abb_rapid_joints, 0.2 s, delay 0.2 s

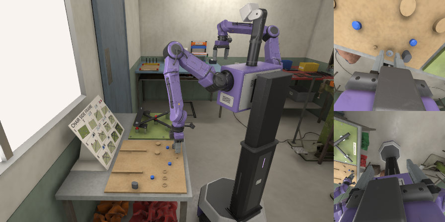R joints 151 24 72 99 2 -114 105, 357 -38 464, 0 0 -100, 0 -100 0, 94. L joints 149 42 -79 137 103 -27 -99, 47 497 43, 0 0 -100, 95 -31 0, 31. Torso joints 778. Base. Camera -743 992 702, 80 -43 -41, -47 -88 1
T_ROB_R: MoveAbsJ [150.6,24.0,72.0,99.2,2.4,-114.1,105.1], vmax, fine, tool0;
T_ROB_R: g_MoveTo 94.0;
T_ROB_L: MoveAbsJ [148.9,41.7,-78.9,136.6,102.8,-27.2,-98.8], vmax, fine, tool0;
T_ROB_L: g_MoveTo 30.6;
Set_torso [778.0];
Set_base [0.0,0.0,0.0];

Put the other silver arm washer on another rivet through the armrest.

T_ROB_R: MoveAbsJ [150.6,24.1,71.9,99.2,2.4,-114.1,105.1], vmax, fine, tool0;
T_ROB_L: MoveAbsJ [148.4,44.2,-77.5,135.4,106.8,-26.4,-102.8], vmax, fine, tool0;
Set_base [0.0,-0.1,0.0];
